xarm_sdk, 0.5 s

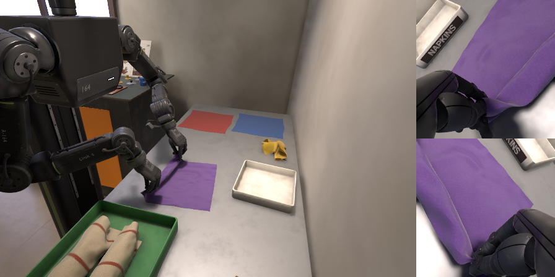R 279 -45 844, -22 -5 -98, 94 26 -22, 0, tips 14 32 106, 19 42 106, 5 41 107, -11 39 102, -23 39 92. L 287 169 848, -17 4 -98, -96 23 18, 0, tips 16 -60 95, 18 -71 108, 4 -31 101, -10 -55 102, -24 -56 92. Base. Camera 627 -608 1383, -21 85 -48, 97 26 3
right.set_servo_cartesian([278.7, -44.8, 843.6, -167.3, -0.7, 105.3])
right.set_gripper_position(0)
right.move_thumb(13.9, 32.4, 106.3)
right.move_index(18.5, 42.2, 105.6)
right.move_middle(4.8, 41.2, 106.5)
right.move_ring(-10.7, 38.6, 102.4)
right.move_little(-23.2, 39.5, 92.0)
left.set_servo_cartesian([286.6, 169.2, 848.0, 169.9, 0.1, -103.5])
left.set_gripper_position(0)
left.move_thumb(16.1, -60.4, 95.1)
left.move_index(17.8, -71.2, 107.9)
left.move_middle(4.0, -30.9, 101.3)
left.move_ring(-10.3, -54.7, 102.4)
left.move_little(-23.6, -56.1, 92.1)
base.move(0.0, 0.0, 0.0)

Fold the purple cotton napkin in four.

right.set_servo_cartesian([275.0, -48.5, 836.0, -163.8, 0.1, 105.1])
right.move_thumb(15.9, 64.2, 92.0)
right.move_index(15.6, 26.0, 98.1)
right.move_middle(4.2, 31.5, 101.0)
right.move_little(-23.1, 40.3, 92.0)
left.set_servo_cartesian([286.8, 169.4, 844.8, 168.0, 0.0, -104.0])
left.move_thumb(15.4, -62.7, 93.9)
left.move_index(17.5, -69.3, 107.5)
left.move_middle(3.9, -30.4, 101.0)
left.move_little(-23.5, -56.1, 92.1)
base.move(-0.1, 0.0, 0.0)
